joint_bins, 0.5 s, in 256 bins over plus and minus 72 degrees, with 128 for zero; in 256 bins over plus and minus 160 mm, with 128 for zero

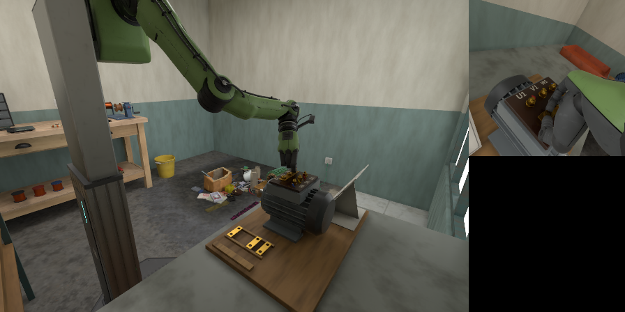R joints 13 34 63 -107 140, 336 -542 189, -1 -18 -98, -90 -42 9, 2, tips 17 35 105, 18 59 108, 7 45 63, -10 42 56. Torso joints 944. Base. Camera -271 -861 469, 68 66 -32, 70 -72 -1

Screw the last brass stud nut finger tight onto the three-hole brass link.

109 133 153 142 86 23 128 123 128 128 134 128 128 128 128 128 128 128 128 128 128 128
